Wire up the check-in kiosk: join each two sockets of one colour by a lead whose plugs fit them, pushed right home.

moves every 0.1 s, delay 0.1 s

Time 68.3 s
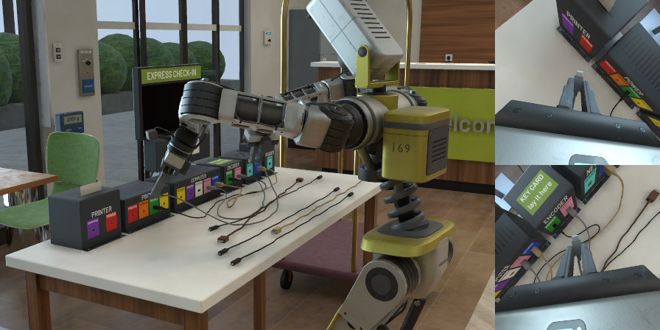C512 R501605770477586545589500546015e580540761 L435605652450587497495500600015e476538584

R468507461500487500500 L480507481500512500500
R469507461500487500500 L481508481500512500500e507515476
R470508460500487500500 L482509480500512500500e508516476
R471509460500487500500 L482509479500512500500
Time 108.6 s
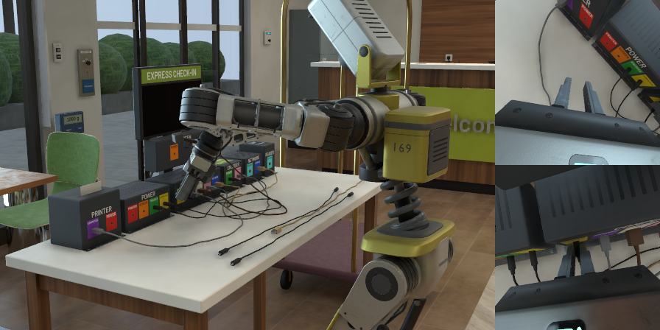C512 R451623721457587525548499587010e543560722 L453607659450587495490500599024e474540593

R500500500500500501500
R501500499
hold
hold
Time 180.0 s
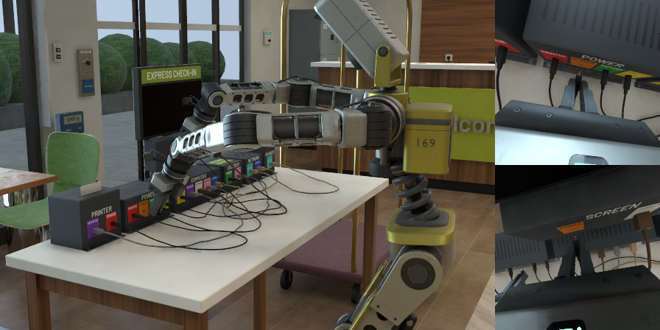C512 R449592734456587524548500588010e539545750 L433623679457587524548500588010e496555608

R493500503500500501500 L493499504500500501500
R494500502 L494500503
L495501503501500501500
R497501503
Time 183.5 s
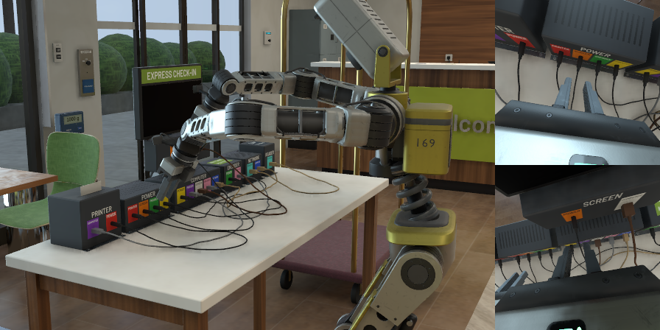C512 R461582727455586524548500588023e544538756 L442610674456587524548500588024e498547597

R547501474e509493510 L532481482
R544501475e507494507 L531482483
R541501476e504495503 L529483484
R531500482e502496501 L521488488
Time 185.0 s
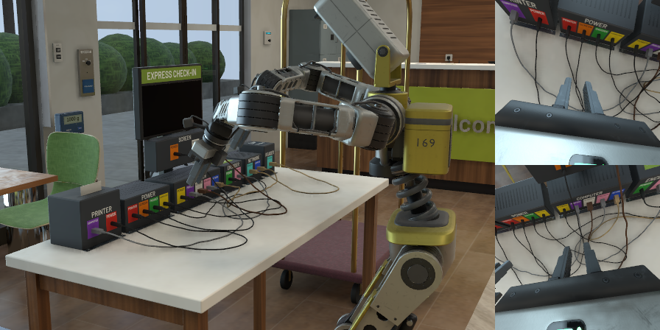C512 R490582711456586524548500588023e549533761 L463598662456587524548500588024e505540580

done
